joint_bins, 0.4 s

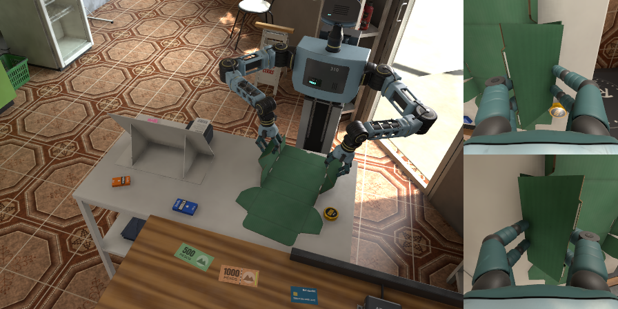R joints 83 46 -87 105 90 -80 -29, 460 -126 944, 0 19 -98, 3 98 19, 33, tips 18 -25 131, 19 24 131, -19 23 131, -19 -26 131. L joints 76 50 -78 104 88 -85 -40, 470 167 945, 0 -18 -98, 3 98 -18, 24, tips 19 24 130, 19 -16 129, -19 -16 130, -19 23 131. Torso joints 702. Base. Camera 1630 185 2022, -67 -28 -68, -41 91 2

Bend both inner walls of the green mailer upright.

140 94 117 111 124 108 146 60 128 128 128 128 128 128 128 128 128 128 129 128 140 100 116 120 117 109 149 39 128 128 128 128 128 128 128 129 128 128 128 128 128 128 128 128
